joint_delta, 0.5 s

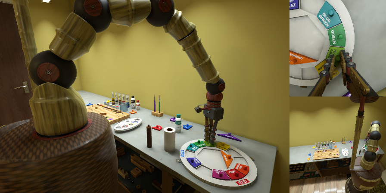R joints 16 38 35 69 0 38 8, 661 -182 43, 0 0 -100, 42 91 0, 15. Torso joints 337. Base. Camera 18 -541 446, 54 80 -25, 82 -56 -3

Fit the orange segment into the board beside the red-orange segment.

R434388495574497541435510 B500500500
